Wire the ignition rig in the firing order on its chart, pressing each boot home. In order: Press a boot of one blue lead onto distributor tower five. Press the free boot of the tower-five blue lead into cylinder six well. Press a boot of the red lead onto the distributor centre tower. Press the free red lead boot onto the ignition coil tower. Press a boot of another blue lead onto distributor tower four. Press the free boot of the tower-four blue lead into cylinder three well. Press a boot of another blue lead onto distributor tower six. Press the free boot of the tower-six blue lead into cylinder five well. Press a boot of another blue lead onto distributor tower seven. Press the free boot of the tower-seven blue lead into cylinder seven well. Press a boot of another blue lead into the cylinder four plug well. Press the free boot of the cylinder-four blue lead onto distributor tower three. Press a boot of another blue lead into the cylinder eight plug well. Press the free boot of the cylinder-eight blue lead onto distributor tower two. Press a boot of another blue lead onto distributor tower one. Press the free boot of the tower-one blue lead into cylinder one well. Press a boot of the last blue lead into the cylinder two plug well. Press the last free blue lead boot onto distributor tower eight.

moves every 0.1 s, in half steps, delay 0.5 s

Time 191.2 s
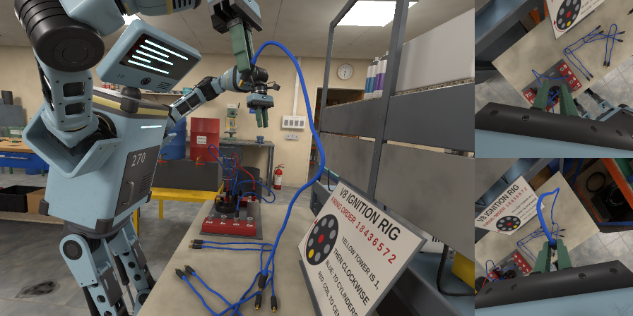C509 R501475357523597487452500412013e424464351 L525502491515597478418500443021e461458555

hold
hold
hold
hold
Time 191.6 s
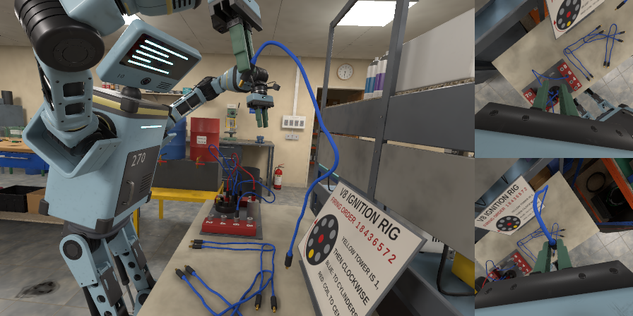C509 R501475357523597487452500412013e424464351 L525502491515597478418500443021e461458555

hold
hold
hold
hold
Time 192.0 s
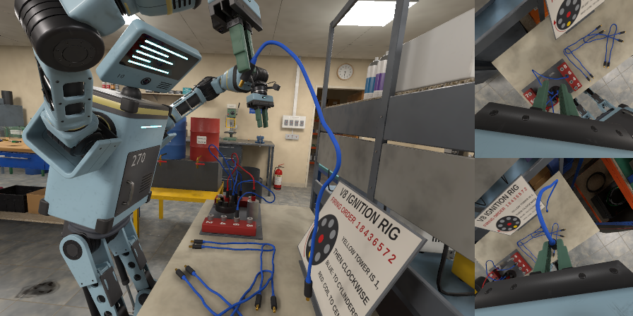C509 R501475357523597487452500412013e424464351 L525502491515597478418500443021e461458555

hold
hold
hold
hold
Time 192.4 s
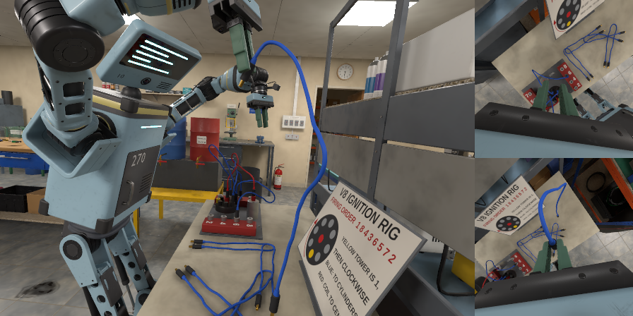C509 R501475357523597487452500412013e424464351 L525502491515597478418500443021e461458555

hold
hold
hold
hold
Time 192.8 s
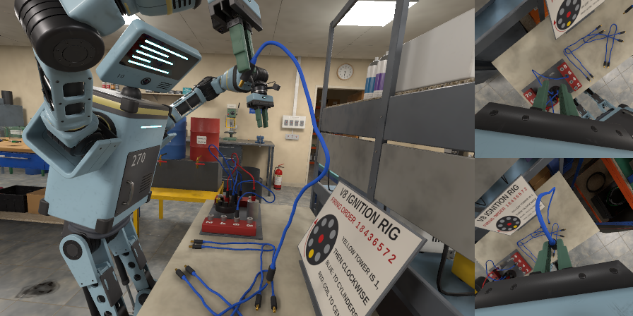C509 R501475357523597487452500412013e424464351 L525502491515597478418500443021e461458555

hold
hold
hold
hold
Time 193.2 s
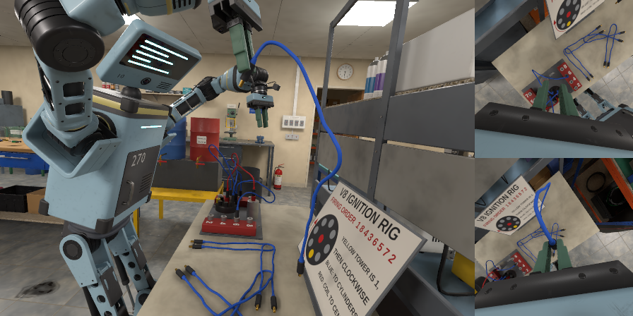C509 R501475357523597487452500412013e424464351 L525502491515597478418500443021e461458555

hold
hold
hold
hold
